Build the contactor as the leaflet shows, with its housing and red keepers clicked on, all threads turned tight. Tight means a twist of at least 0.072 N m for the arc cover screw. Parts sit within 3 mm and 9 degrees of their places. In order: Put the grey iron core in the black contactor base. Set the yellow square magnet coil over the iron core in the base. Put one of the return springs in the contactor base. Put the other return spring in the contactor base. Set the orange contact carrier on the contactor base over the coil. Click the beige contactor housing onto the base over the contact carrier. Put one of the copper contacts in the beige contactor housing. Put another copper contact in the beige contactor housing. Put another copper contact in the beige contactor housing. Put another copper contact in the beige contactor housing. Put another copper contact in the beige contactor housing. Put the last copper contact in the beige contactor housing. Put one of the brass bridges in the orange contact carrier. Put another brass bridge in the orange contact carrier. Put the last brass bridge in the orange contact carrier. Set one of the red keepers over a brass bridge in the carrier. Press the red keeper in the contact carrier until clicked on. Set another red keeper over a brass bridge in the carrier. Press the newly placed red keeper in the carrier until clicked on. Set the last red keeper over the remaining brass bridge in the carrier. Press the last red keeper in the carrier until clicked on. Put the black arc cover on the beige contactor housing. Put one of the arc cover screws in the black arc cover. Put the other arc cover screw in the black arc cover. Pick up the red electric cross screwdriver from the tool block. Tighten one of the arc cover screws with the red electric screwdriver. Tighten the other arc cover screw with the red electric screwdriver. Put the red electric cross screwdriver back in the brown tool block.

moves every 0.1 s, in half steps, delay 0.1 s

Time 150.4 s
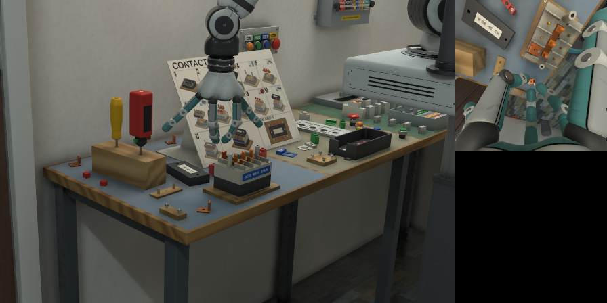C518 R499601590500600500531500405018t500483646i612464630m510514647r490514646l387463629e563458597

R497508472500460500500
R494514458500444500500
R493516450500434502500
R491516449500428502500
R493516448500426500500
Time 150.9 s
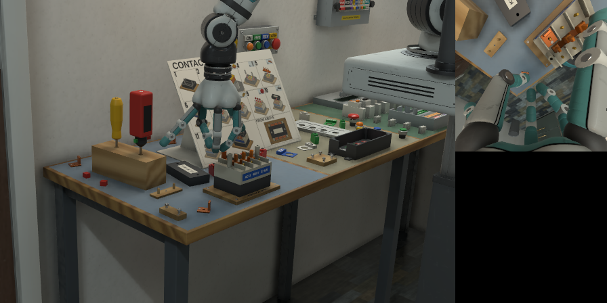C518 R497604581500600500570500428018t500483646i612464630m510514647r490514646l387463629e560461593

R493516448500428500500
R493522450500430500500
R494546458498442502500
R497572470498458502500
R499574486500478500500
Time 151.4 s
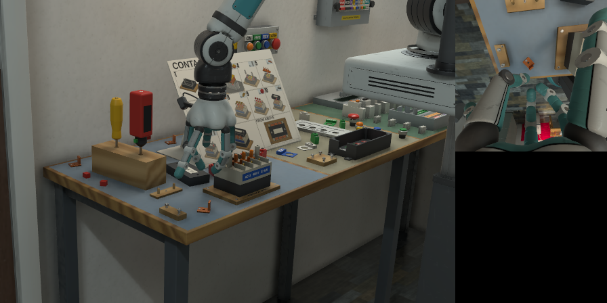C518 R495613568500600500598500482018t500483646i612464630m510514647r490514646l387463629e555467585

R502558496500494500500
R502532502
hold
hold
hold
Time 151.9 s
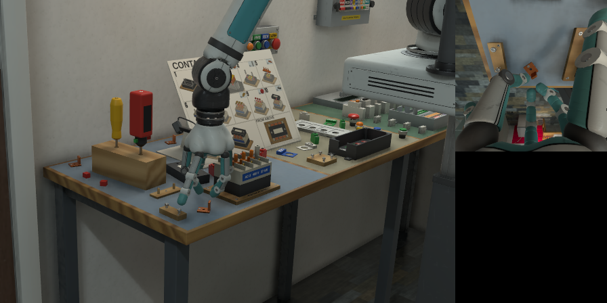C518 R495624567500600500599500487018t500483646i612464630m510514647r490514646l387463629e549476583

hold
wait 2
R508516503
R511532507500502500500
R509536507
R504530504
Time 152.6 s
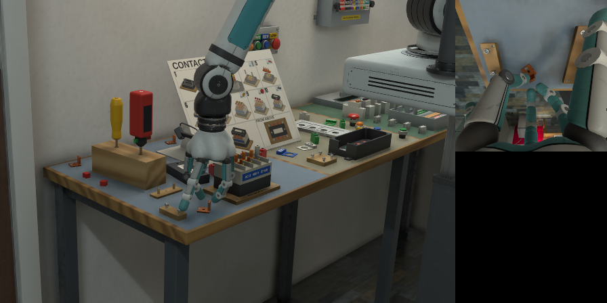C518 R496629568500600500599500486018t500483646i612464630m510514647r490514646l387463629e548478583

R504518502
hold
hold
R502496500
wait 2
Rt500503500m497497500r502497500
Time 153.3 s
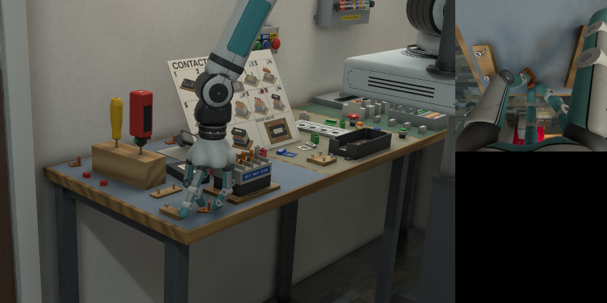C518 R496632568500600500599500486018t500483646i612464630m510514647r490514646l387463629e546481582

Rt500505500m497495500r503496500
Rt500505500m496495499r503496500
Rt500505500m496495499r503496500
Rt500505500m496495500r503496500
Rt500505500r504496500
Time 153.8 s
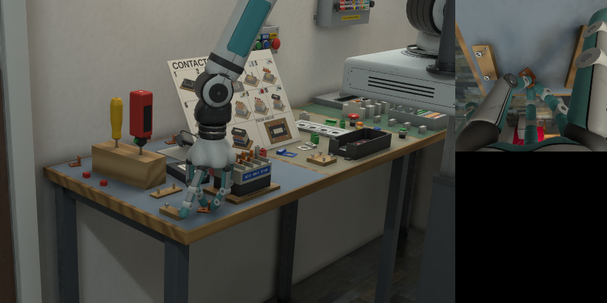C518 R496632568500600500599500486007t500489647i612464630m507509647r493509647l387463629e546481582

Rt500500499m497497501r505494502
Rt500504497m496496496r503497497
Rt500509494i499500501m494492493r506493492l503501502
Rt500514492i495501504m491489490r508490489l506502505
Ri493502506l506502505
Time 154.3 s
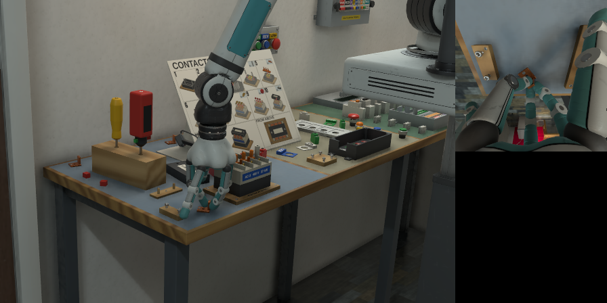C518 R496632568500600500599500486003t500491646i611464631m506507647r493507648l389464631e546481582

Ri494502505l506502505
Ri494502505m492489492r509490492l506502505
Ri494502505l506502505
Rl506502504
R502494500l506502504
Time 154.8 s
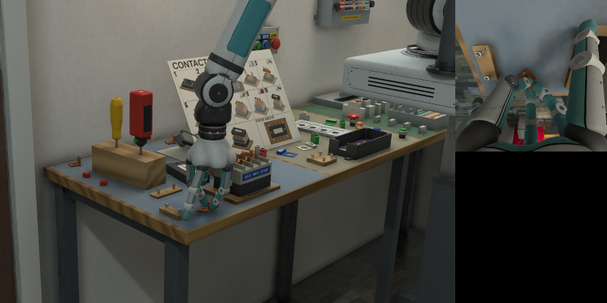C518 R496632568500600500599500486002t500491646i601467639m506507647r494507647l399467639e546481582

R502490500
R504480500l505502503
R504468500
R502446500
R500420500l503501501
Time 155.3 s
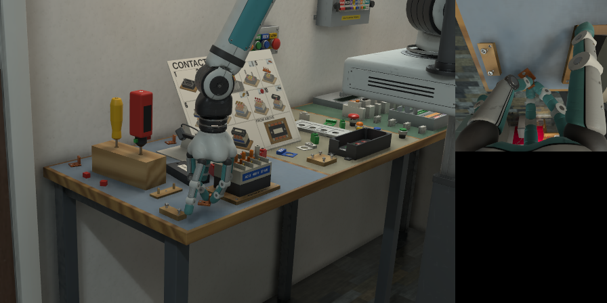C518 R496627568500600500599500486002t500491646i600467640m506507647r494507647l406469643e548478583

R504402504500502500500
R507396505500504500500l503501501
R526416524500520500500l503501501
R553454553500544500500
R574480577500560498500
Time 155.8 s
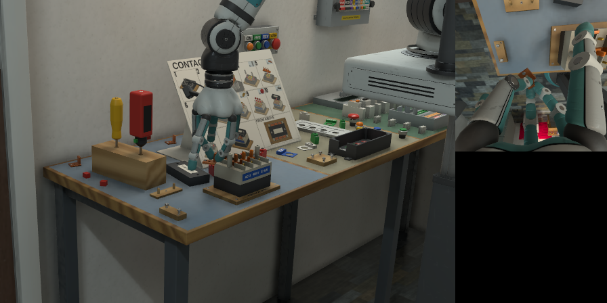C518 R500604572499600500597501476002t500491646i600467640m506507647r494507647l410471645e560462587

R580486583500564498500
R569498572500556500500
R551520551502542500500
R529538529502524498500
R513544511
